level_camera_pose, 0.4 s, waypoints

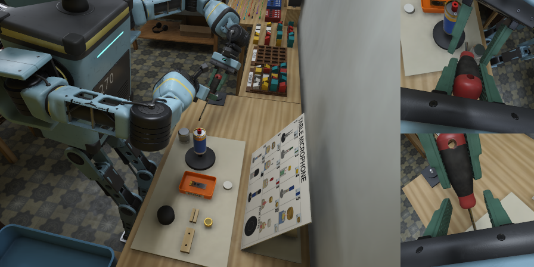R 24 648 860, 52 67 53, 73 -2 -68, 50. L 48 624 887, -43 76 -48, -82 -11 56, 31. Base. Camera 889, -1 71 70, 100 2 0
R506662465552567553573498432050 L512656472457576452418489556031 B500500500

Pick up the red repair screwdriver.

R495653448545579540567500426050 L512656472457576452419490557000
